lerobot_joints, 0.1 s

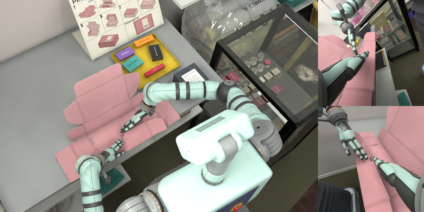R joints 59 29 -64 86 109 -77 44, 383 20 887, -65 8 -76, 56 73 -40, 24, tips 46 88 62, 22 121 81, 4 128 86. L joints 0 24 -6 122 82 -96 -6, 344 179 861, 1 -10 -99, -53 84 -9, 27, tips 47 -87 63, 22 -121 81, 9 -132 82. Torso joints 300. Base. Camera -184 380 2340, 39 -30 -87, -50 -86 7
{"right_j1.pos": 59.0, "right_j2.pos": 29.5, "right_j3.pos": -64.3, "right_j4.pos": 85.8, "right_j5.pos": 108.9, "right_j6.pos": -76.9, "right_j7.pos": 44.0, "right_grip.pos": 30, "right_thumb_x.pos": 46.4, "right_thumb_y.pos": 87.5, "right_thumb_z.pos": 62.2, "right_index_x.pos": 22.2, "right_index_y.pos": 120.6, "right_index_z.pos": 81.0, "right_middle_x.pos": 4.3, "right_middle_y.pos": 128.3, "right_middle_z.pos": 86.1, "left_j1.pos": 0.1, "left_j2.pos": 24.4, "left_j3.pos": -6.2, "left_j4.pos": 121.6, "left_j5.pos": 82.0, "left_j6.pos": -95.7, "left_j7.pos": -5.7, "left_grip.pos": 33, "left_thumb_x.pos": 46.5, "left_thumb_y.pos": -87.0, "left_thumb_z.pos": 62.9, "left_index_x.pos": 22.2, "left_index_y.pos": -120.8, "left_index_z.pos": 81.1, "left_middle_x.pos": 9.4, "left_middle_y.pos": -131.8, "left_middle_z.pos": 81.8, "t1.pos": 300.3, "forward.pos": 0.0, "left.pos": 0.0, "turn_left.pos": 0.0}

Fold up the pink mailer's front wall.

{"right_j1.pos": 60.1, "right_j2.pos": 28.2, "right_j3.pos": -66.0, "right_j4.pos": 83.0, "right_j5.pos": 112.2, "right_j6.pos": -80.0, "right_j7.pos": 44.9, "right_grip.pos": 11, "right_thumb_x.pos": 47.0, "right_thumb_y.pos": 87.7, "right_thumb_z.pos": 62.7, "right_index_x.pos": 22.2, "right_index_y.pos": 120.6, "right_index_z.pos": 81.0, "right_middle_x.pos": -4.9, "right_middle_y.pos": 98.8, "right_middle_z.pos": 105.5, "left_j1.pos": -1.7, "left_j2.pos": 26.8, "left_j3.pos": -7.0, "left_j4.pos": 128.8, "left_j5.pos": 81.2, "left_j6.pos": -99.1, "left_j7.pos": 0.3, "left_grip.pos": 17, "left_thumb_x.pos": 46.6, "left_thumb_y.pos": -86.9, "left_thumb_z.pos": 62.9, "left_index_x.pos": 22.1, "left_index_y.pos": -120.8, "left_index_z.pos": 81.2, "left_middle_x.pos": -18.6, "left_middle_y.pos": -101.8, "left_middle_z.pos": 101.8, "t1.pos": 299.2, "forward.pos": -0.1, "left.pos": 0.1, "turn_left.pos": 0.0}
